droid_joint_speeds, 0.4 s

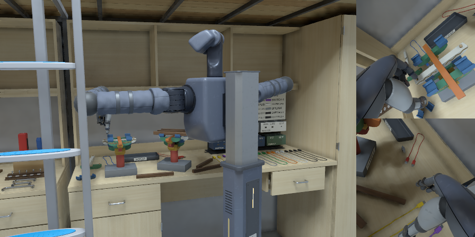R joints 15 101 -35 128 88 -35 23, 383 -326 156, -18 20 -96, 96 26 -12, 96, tips 15 -12 123, 21 106 124, 4 106 125, -13 107 122, -28 104 102. L joints 87 78 -82 113 84 -59 12, 513 328 252, 0 0 -100, -91 42 0, 25, tips 15 -19 125, 15 -75 126, 6 -43 74, -10 -40 66, -22 -39 59. Torso joints 678. Base. Camera -918 893 478, 81 -58 -11, -58 -81 -2

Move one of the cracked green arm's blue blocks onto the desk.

[0.00, 0.00, 0.00, 0.00, 0.00, 0.01, -0.01, 0.00, 0.000, 0.000, 0.000, 0.000, 0.000, 0.000, 0.000, 0.000, 0.000, 0.000, 0.000, 0.000, 0.000, 0.000, 0.000, -0.04, -0.01, -0.02, 0.11, -0.17, 0.00, 0.26, 0.74, 0.000, 0.000, 0.000, 0.000, 0.000, 0.000, 0.000, 0.000, 0.000, 0.000, 0.000, 0.000, 0.000, 0.000, 0.000, 0.000, 0.000, 0.000, 0.000]
